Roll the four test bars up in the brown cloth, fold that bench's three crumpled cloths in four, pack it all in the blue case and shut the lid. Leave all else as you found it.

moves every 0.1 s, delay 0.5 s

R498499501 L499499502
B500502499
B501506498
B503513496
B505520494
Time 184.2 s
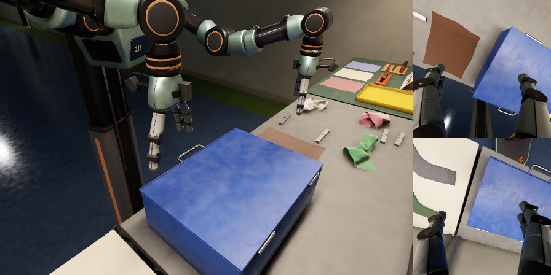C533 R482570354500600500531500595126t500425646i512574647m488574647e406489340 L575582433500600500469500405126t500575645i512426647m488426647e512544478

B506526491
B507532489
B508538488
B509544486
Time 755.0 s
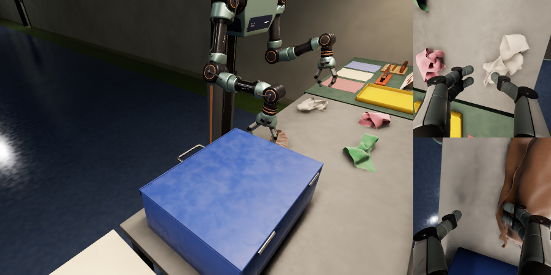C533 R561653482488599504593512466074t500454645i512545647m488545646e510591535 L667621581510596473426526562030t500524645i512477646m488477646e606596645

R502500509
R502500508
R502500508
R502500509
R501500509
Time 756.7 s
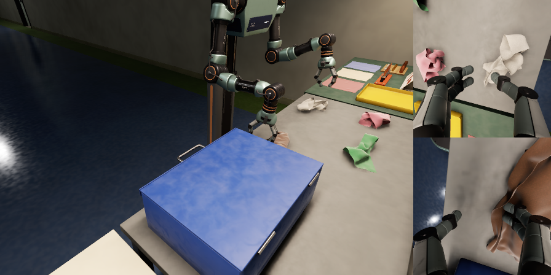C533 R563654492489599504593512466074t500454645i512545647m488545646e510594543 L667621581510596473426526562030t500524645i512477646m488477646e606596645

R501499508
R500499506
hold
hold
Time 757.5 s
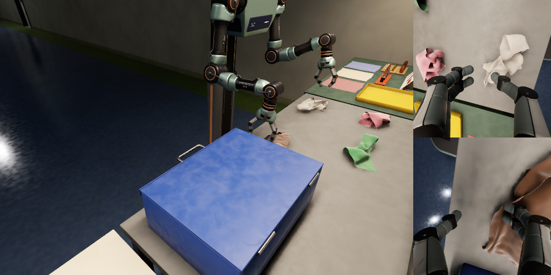C533 R564655498488599504593512466075t500454645i512545647m488545646e510595547 L667621581510596473426526562030t500524645i512477646m488477646e606596645

R500499500
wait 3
R498500498
R496500495
R495499493
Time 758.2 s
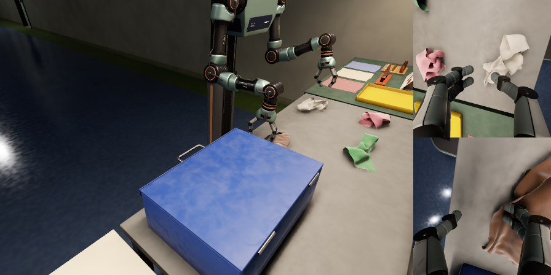C533 R564655498489599504593512466075t500454645i512545647m488545646e511595547 L667621581510596473426526562030t500524645i512477646m488477646e606596645

R496499493
R496499494
R496499494
R495500494
R495500494
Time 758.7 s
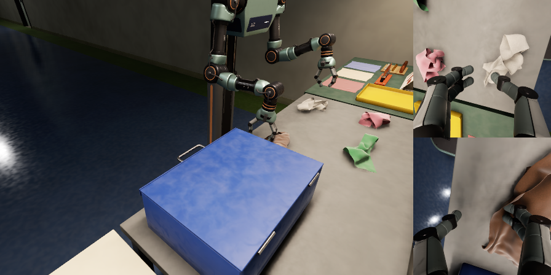C533 R563655496488599504593512466075t500454645i512545647m488545646e510594545 L668621581510596473426526562030t500524645i512477646m488477646e606596645

R496499494
R496499493
R496499493
R497499493
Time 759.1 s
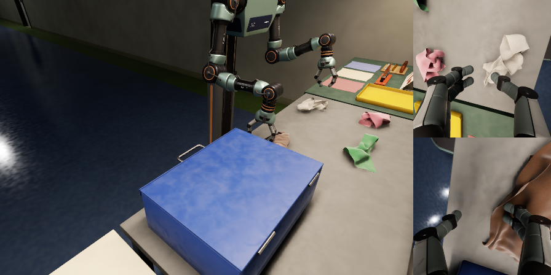C533 R562655493489599504593512466075t500454645i512545647m488545646e509594543 L667621581510596473426526562030t500524645i512477646m488477646e606596645

R497499493
R496499493
R496499494
R496499495
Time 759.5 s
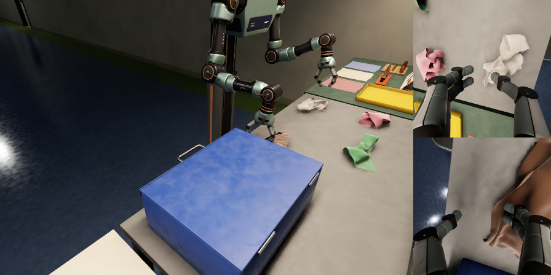C533 R560655490488599504593512466075t500454645i512545647m488545646e507593540 L667621581510596473426526562030t500524645i512477646m488477646e606596645

R497499496
hold
hold
hold
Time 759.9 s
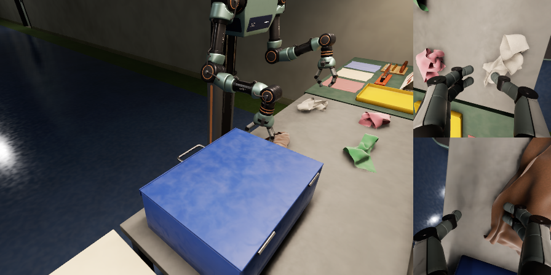C533 R559655487489599504593512466075t500454645i512545647m488545646e507592538 L667621581510596473426526562030t500524645i512477646m488477646e606596645

R502484501t500495500i500505500m500506500
R505469500499500499500
R514466496499500498500
R523472492499500496500
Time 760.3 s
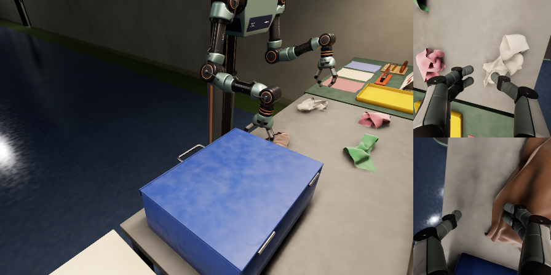C533 R558655485489599504593512466075t500454645i512545647m488545646e506591537 L667621581510596473426526562030t500524645i512477646m488477646e606596645

R530477489499500495500
R533479489498500495500
R534481489498500495500
R533481489498500495500
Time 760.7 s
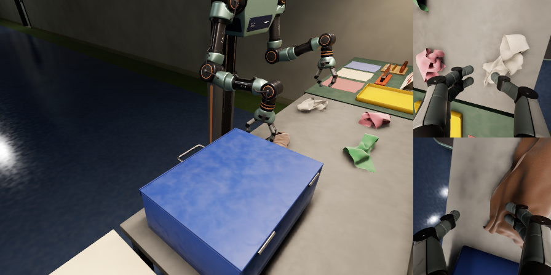C533 R560647485490599503593511466083t500450645i512549647m488550646e506591536 L667621581510596473426526562030t500524645i512477646m488477646e606596645

R519488494
hold
R500499501
R499499501
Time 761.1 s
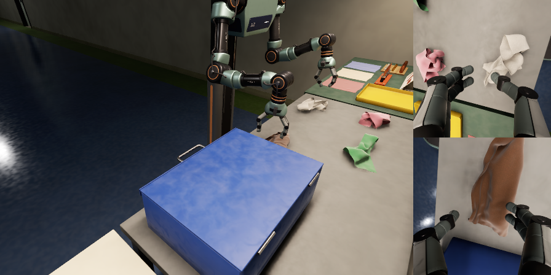C533 R575637479497600501594503466084t500449645i512550647m488551646e517590531 L668621581510596473426526562030t500524645i512477646m488477646e606596645

R500501500t500497500i500503500m500502500
R503513499t500496500i500504500m500503500
R507526497
R507530497
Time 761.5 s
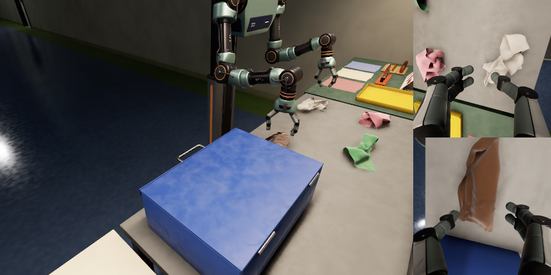C533 R580634477499600500594501466084t500449645i512550647m488551646e522589530 L667621581510596473426526562030t500524645i512477646m488477646e606596645

R506527498
R503523499
R500519500
R499518501
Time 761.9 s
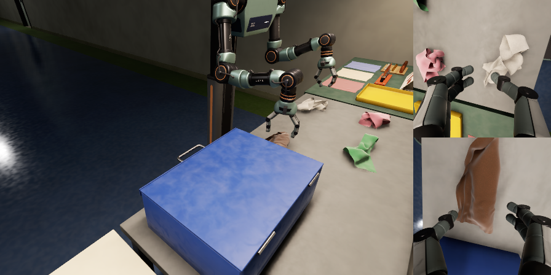C533 R581640477499600501594501466090t500446645i512553647m488553646e524590531 L667621581510596473426526562030t500524645i512477646m488477646e606596645

R499516502
R500510501
hold
hold
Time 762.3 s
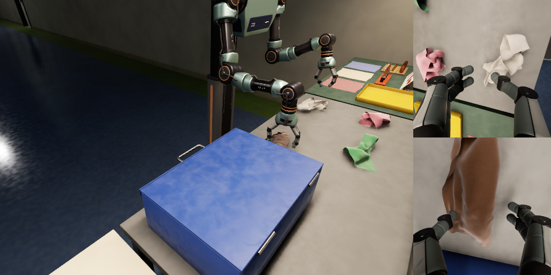C533 R583651476499600501594501466091t500445645i512554647m488553646e527590532 L668621581510596473426526562030t500524645i512477646m488477646e606596645

hold
hold
R499499501
Rt500508500i500495500m500494500
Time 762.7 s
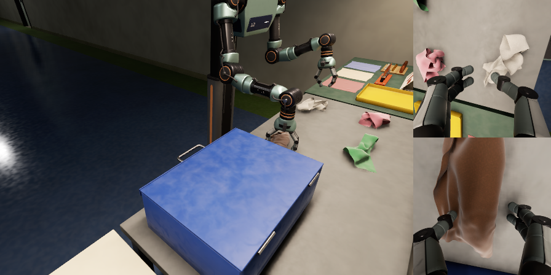C533 R583656476499600500594501466091t500445645i512554647m488553646e528590532 L667621581510596473426526562030t500524645i512477646m488477646e606596645

R499499501
Rt500506500m500494500
Rt500501500i500495500m500494500
Ri500495500m500494500
Rt500501500i500495500m500494500
Rt500502500i500495500m500494500
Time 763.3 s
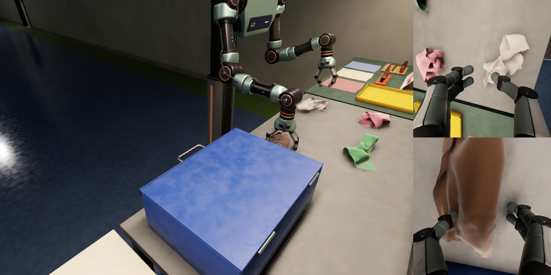C533 R583655476500600500594501466082t500450645i512551647m488549646e527590532 L667621581510596473426526562030t500524645i512477646m488477646e606596645

Rt500504500i500495500m500495500
Rt500504500i500495500m500495500
Rt500504500i500495500m500495500
Rt500505500i500495500m500495500
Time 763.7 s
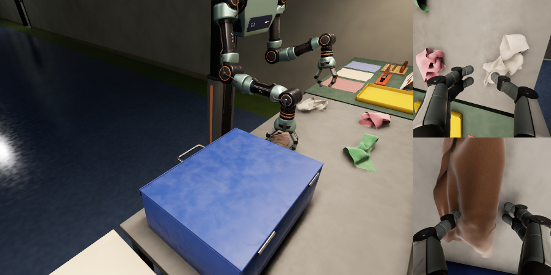C533 R583655476500600500594501466076t500452646i512546647m488544646e527590532 L667621581510596473426526562030t500524645i512477646m488477646e606596645

Rt500505500i500495500m500495500
Rt500505500i500495500m500495500
Rt500505500i500495500m500495500
Rt500505500i500495500m500496500
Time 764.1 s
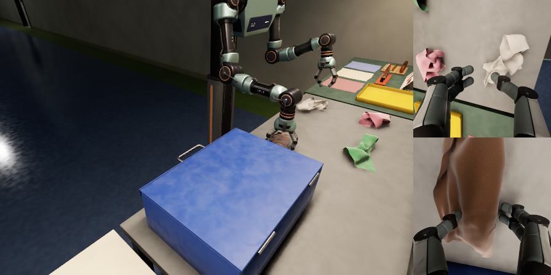C533 R583655476500600500594501466066t500456645i512540647m488537646e527590532 L667621581510596473426526562030t500524645i512477646m488477646e606596645

Rt500505500i500495500m500495500
Rt500505500i500495500m500496500
Rt500505500i500495500m500496500
Rt500505500i500495500m500496500
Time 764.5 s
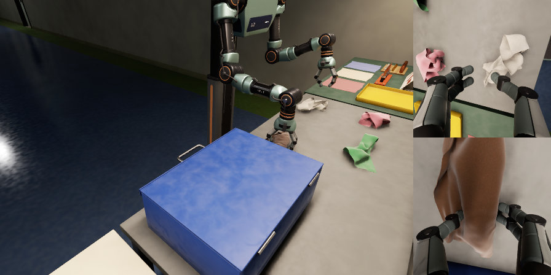C533 R583655476500600500594501466055t500462645i512535647m488532646e527590532 L667621581510596473426526562030t500524645i512477646m488477646e606596645

Rt500505500i500495500m500496501
Rt500506500i500495500m500496501
Ri500495500m500495500
Rt500501499i500494499m500493499
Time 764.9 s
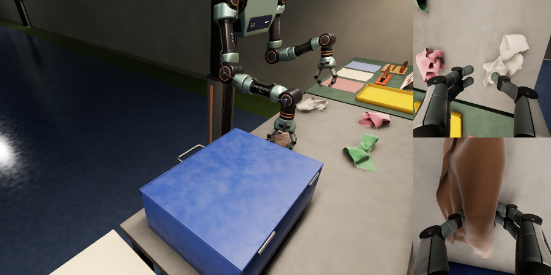C533 R583656476499600500594501466045t500466646i512529647m488527646e527590532 L667621581510596473426526562030t500524645i512477646m488477646e606596645

Ri500494499m500493499
Ri500493499m500493499
Rt500501499m500493499
Rt500501500i500494500m500493499
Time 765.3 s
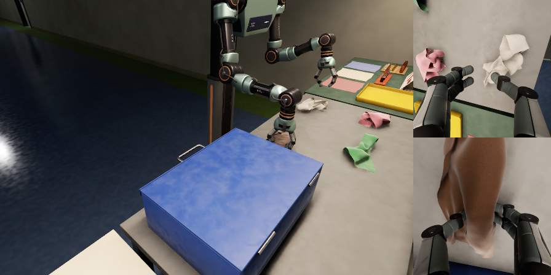C533 R583655476500600500594501466041t500467646i512525647m488525647e527590532 L667621581510596473426526562030t500524645i512477646m488477646e606596645

Rt500501500i500494500m500493499
Rt500501500i500493499m500498499
Rt500501500i500492499
Rt500502500i500495499m500496499
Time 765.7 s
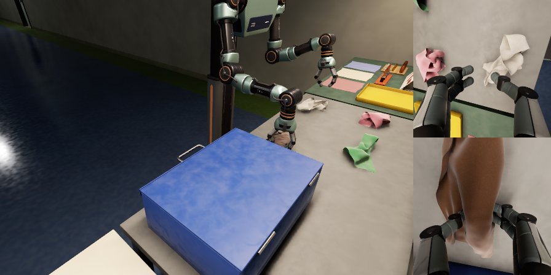C533 R583655476500600500594500466041t500465646i512522647m488522647e528590532 L668621581510596473426526562030t500524645i512477646m488477646e606596645

Rt500516497i500486495m500487496
Rt500528492i500478491m500479492
Rt500535487i500473487m500473488
hold
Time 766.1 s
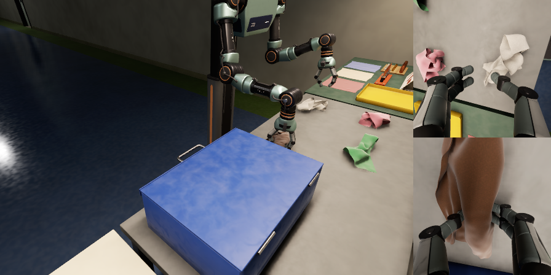C533 R583655476500600500594500466041t500463646i512521648m488521647e527590532 L668621581510596473426526562030t500524645i512477646m488477646e606596645

Ri500473488m500474489
hold
R499498501t500534488
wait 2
R498498501
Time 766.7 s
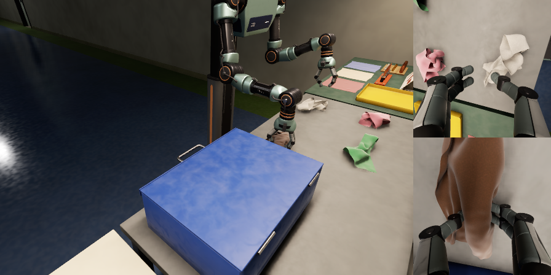C533 R583656476500600500594500466039t500464645i512520647m488520647e527590532 L668621581510596473426526562030t500524645i512477646m488477646e606596645

hold
hold
hold
hold
hold
R498499501
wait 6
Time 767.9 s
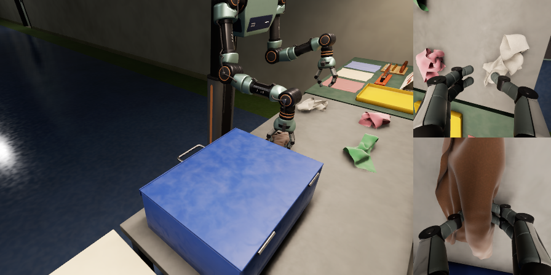C533 R582656476500600500594500466039t500464645i512520647m488520647e527590533 L668621581510596473426526562030t500524645i512477646m488477646e606596645

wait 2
R499495501
R499491501
R500487501499500498500
R500483501498500496500
R501481501497500493500
R501479501497500491500
R502478500496500488500
R503479500495500487500
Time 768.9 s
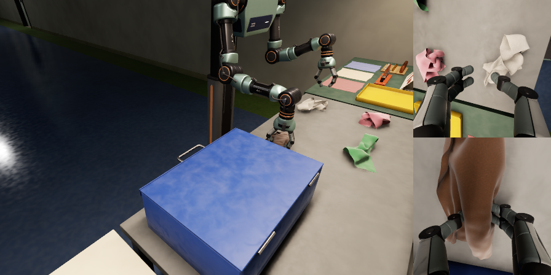C533 R582654476500600500594500466038t500465645i512520647m488520647e526591533 L668621581510596473426526562030t500524645i512477646m488477646e606596645

R502477500495500487500
R502477500495500486500
R502479501494499485500
R502483502495500486500
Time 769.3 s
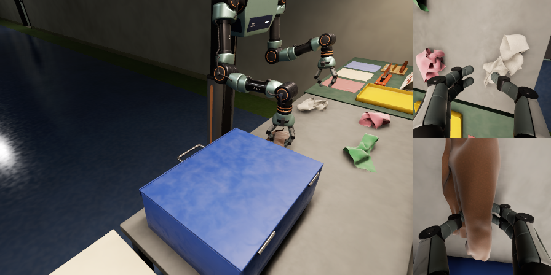C533 R583648476511599496593489466038t500465645i512520647m488520647e517591533 L667621581510596473426526562030t500524645i512477646m488477646e606596645

R501488502497500492500
R500493501499500497500
hold
hold
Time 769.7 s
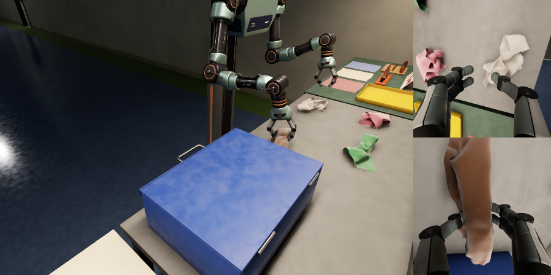C533 R584640475530595489589468467038t500465645i512520647m488520647e504589533 L667621581510596473426526562030t500524645i512477646m488477646e606596645

hold
hold
R499496503
hold
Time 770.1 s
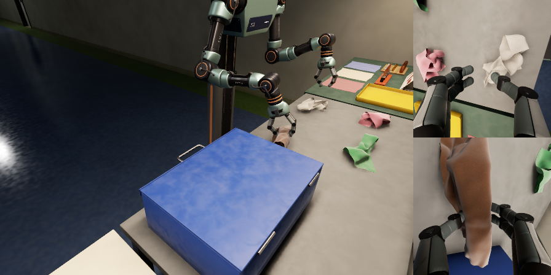C533 R585637475540591485585458469038t500465645i512520647m488520647e500588533 L667621581511596473426526562030t500524645i512477646m488477646e606596645

hold
hold
hold
R500497502500500499500
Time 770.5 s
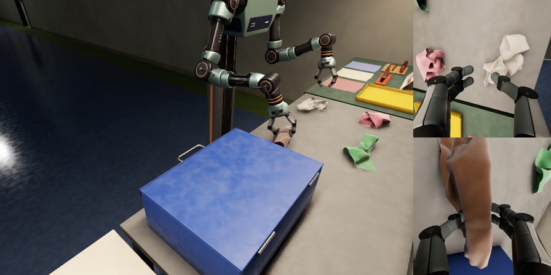C533 R585637475540591485585458469038t500465645i512520647m488520647e500588533 L667621581511596473426526562030t500524645i512477646m488477646e606596645

R501499502498500494500
R501502501496500489500
R501503501495500486500
R500504501495500486500m500474489
R499506502496500488500
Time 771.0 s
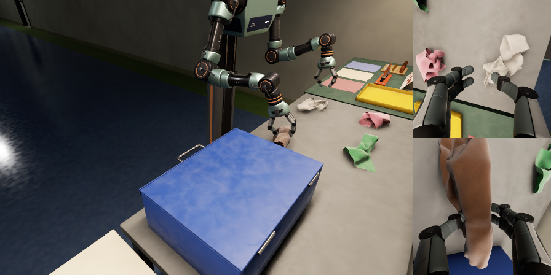C533 R585637475540590485585457469038t500465645i512520647m488520647e500588533 L667621581510596473426526562030t500524645i512477646m488477646e606596645

R497508503497500491500
R494509504498500495500
R492508505
R489507506500500501500
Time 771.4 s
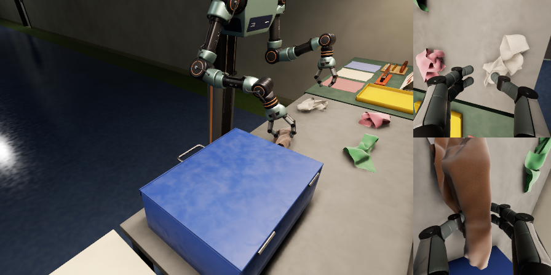C533 R586640474555581480576441472038t500465645i512520647m488520647e492587536 L667621581510596473426526562030t500524645i512477646m488477646e606596645

R487504506501500503500
R486502506502500505500
R486501507502500507500
R487500507503500509500
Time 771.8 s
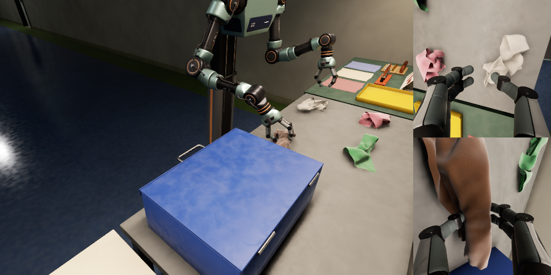C533 R584645475562576478571435474038t500465645i512520647m488520647e488587539 L667621581510596473426526562030t500524645i512477646m488477646e606596645

R488500506504500511500
R490499505505500513500
R490499505505500514500
R490499506505500514500
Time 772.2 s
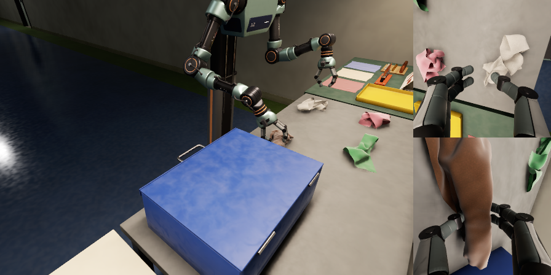C533 R579648477556580479575440473038t500465645i512520647m488520647e486585539 L667621581511596473426526562030t500524645i512477646m488477646e606596645

R490498505505500514500
R493497504504500509500
hold
R499497502500500501500
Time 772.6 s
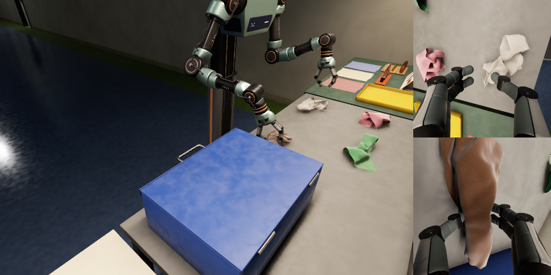C533 R574649479541590485584456469038t500465645i512520647m488520647e489586538 L667621581511596473426526562030t500524645i512477646m488477646e606596645

hold
hold
hold
hold
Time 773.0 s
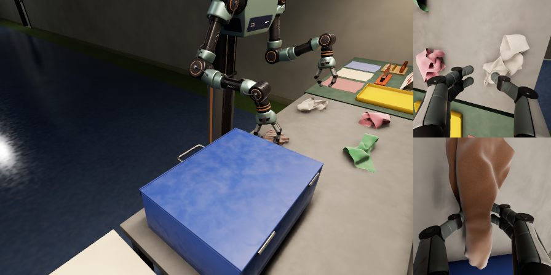C533 R571650480529595490589469467038t500465645i512520647m488520647e493587537 L668621581510596473426526562030t500524645i512477646m488477646e606596645

hold
R500497502
hold
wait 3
R501496502 B500499500
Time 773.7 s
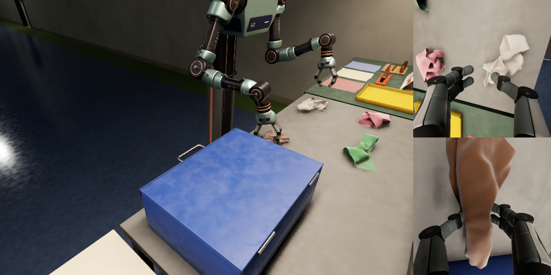C533 R571650480529595489589469467038t500465645i512520647m488520647e493588537 L667621581510596473426526562030t500524645i512477646m488477646e606596645

R502496503 B499498500
R503497503 B498497500
R504497503 B497496500
R505496504 B497494500
R506496504 B496493500
R507497504 B496493500
R508497504 B495492500
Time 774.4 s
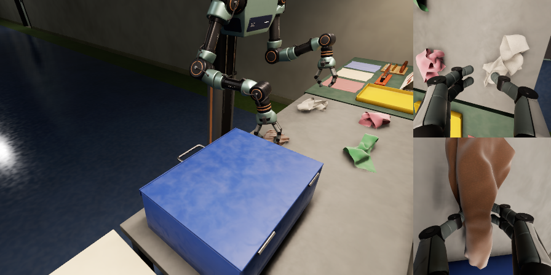C533 R572650480529595489589469467038t500465645i512520647m488520647e493588537 L667621581510596473426526562030t500524645i512477646m488477646e605596645

R510496506 B495491500
R510496506 B494490500
R511497506 B494489500
R512497505 B493488500
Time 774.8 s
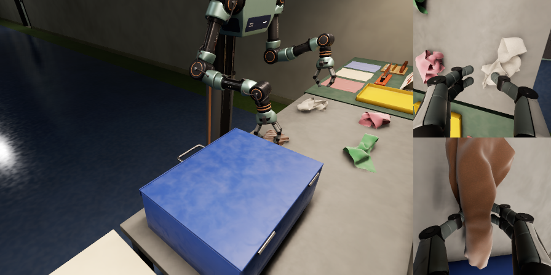C533 R572650480529595489589469467038t500465645i512520647m488520647e493589537 L665621580510596473426526562030t500524645i512477646m488477646e603596644

R513496506 B493487500
R513496506 B493487500
R514497507 B493486500
R515497507 B492486499
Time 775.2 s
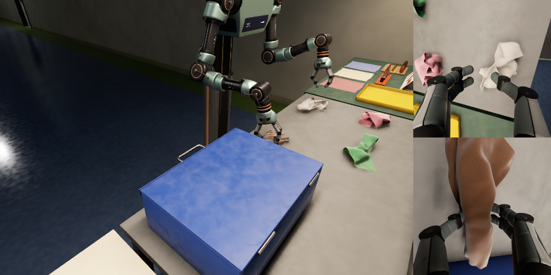C533 R572650480529595489589469467038t500465645i512520647m488520647e494592538 L660621579510596473426526562030t500524645i512477646m488477646e598596642

R515496507 B492486499
R515496507 B491485500
R516496508 B491485500
R515497507 B491485500
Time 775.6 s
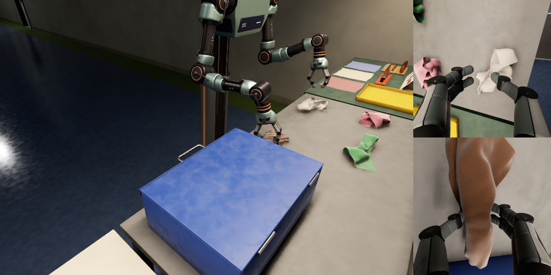C533 R572650480529595489589469467038t500465645i512520647m488520647e494594538 L654621576511596473426526562030t500524645i512477646m488477646e592596640

R515497507 B492485500
R516496507 B492485500
R516497507 B491485500
R516496507 B491485500
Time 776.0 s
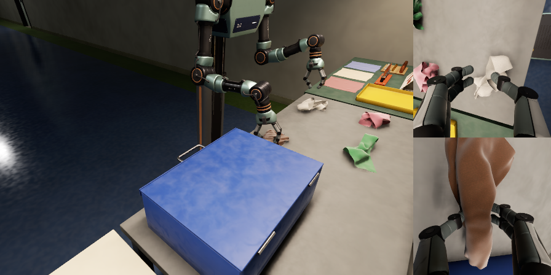C533 R571650480529595489589470467038t500465645i512520647m488520647e495595539 L648621574510596473426526562030t500524645i512477646m488477646e585596638

R516496508 B491484500
R514496507 B492485500
R515497506 B492485500
R514497506 B492487500
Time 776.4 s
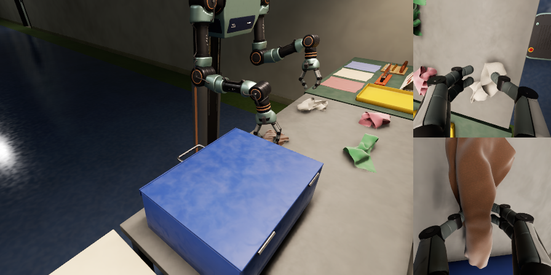C533 R571650480529595489589469467038t500465645i512520647m488520647e495596539 L641621571510596473426526562030t500524645i512477646m488477646e579596635

R514497507 B492487500
R513496507 B493487500
R512496506 B494488499
R511497505 B494489499
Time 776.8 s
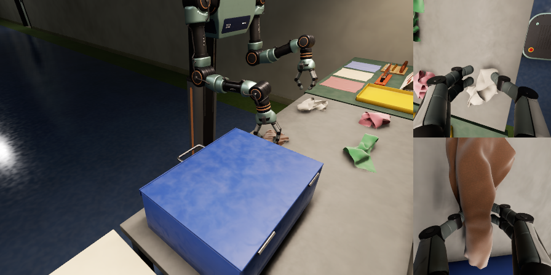C533 R571650480529595489589469467038t500465645i512520647m488520647e495596539 L634621569511596473426526562030t500524645i512477646m488477646e572596633

R510496504 B494490500
R510496505 B494490500
R509496505 B495491500
R507497505 B496492500
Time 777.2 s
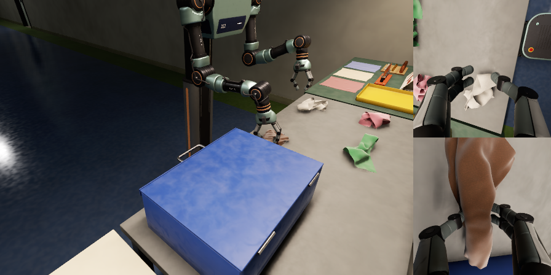C533 R571650480529595489589469467038t500465645i512520647m488520647e494595539 L628621567510596473426526562030t500524645i512477646m488477646e566596631

R506497504 B496493500
R505497503 B496494500
R504496503 B497496500
R503496503 B498497500
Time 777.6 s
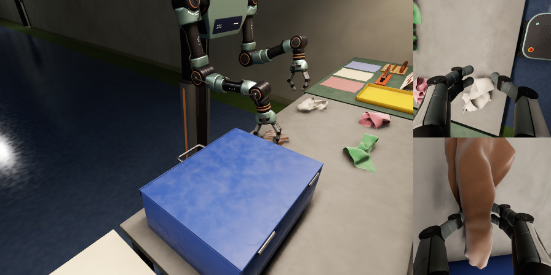C533 R571650480529595489589469467038t500465645i512520647m488520647e494594539 L623621565510596473426526562030t500524645i512477646m488477646e561596629

B499498500
hold
hold
hold
